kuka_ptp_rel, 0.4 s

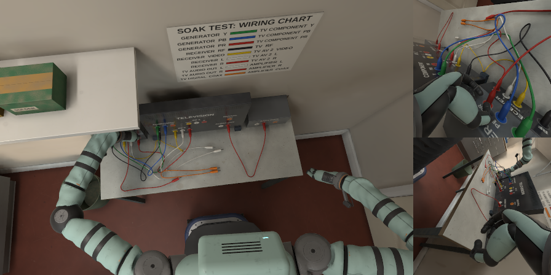R joints 83 126 -109 131 143 -21 -95, 349 -396 123, 38 -14 -91, 36 93 0, 8, tips 15 24 90, 15 54 92, 5 36 62. L joints 72 75 -66 85 120 -69 -64, 585 354 119, 40 32 -86, 6 93 37, 10, tips 16 -24 90, 15 -56 92, 6 -37 58. Torso joints 201. Base. Camera 226 63 1218, 28 -3 -96, -11 -99 0

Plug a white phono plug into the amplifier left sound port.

R: PTP_REL {A1 4.22, A2 -0.88, A3 -3.14, A4 2.32, A5 -20.48, A6 3.94, A7 21.28}
R: GRIP(8.3)
L: PTP_REL {A1 -0.74, A2 3.23, A3 0.46, A4 5.00, A5 -0.44, A6 1.44, A7 2.09}
L: GRIP(6.5)
L: SET_thumb({thumb_x -0.8, thumb_y -3.2, thumb_z -1.0})
L: SET_index({index_x 0.0, index_y 4.0, index_z -1.9})
L: SET_middle({middle_x 0.1, middle_y 1.4, middle_z 1.2})
SET_torso({t1 -0.8})
